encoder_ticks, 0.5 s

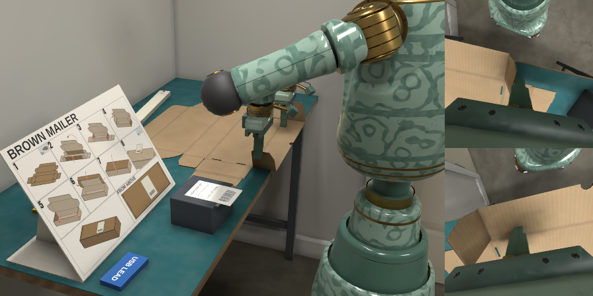R joints 45 48 -68 105 83 -97 76, 399 -244 15, 1 0 -100, -12 99 0, 0. L joints 71 31 -99 116 91 -97 125, 343 101 61, 0 1 -100, -12 99 1, 0. Torso joints 354. Base. Camera -146 1273 688, 41 -80 -43, -89 -46 1
2565,2597,1270,3248,2993,946,2914,0,2858,2406,922,3365,3078,943,3468,0,354,0,0,2048

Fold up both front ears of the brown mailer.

2557,2593,1270,3238,2981,961,2904,0,2854,2277,922,3262,3091,937,3496,0,354,0,0,2048
